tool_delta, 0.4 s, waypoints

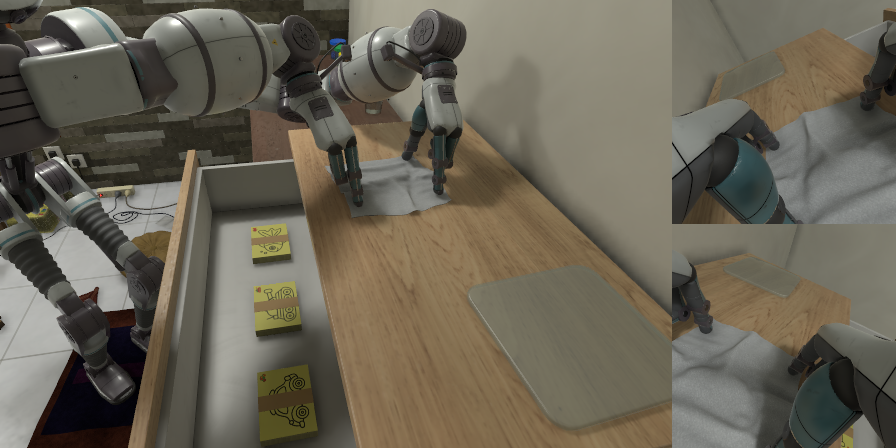R 23 407 655, 22 97 5, 29 -1 -96, 80, tips 21 -12 152, 21 123 155, 9 55 93. L 176 408 696, -16 99 -7, -30 2 95, 80, tips 21 11 153, 21 -125 154, 8 -54 93. Camera 1377, 1 62 79, 100 -1 0

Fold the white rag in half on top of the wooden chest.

R499499500500500501503t500500500i500505499m500500500 L499499500500500500501t499502499i501496499m500500500
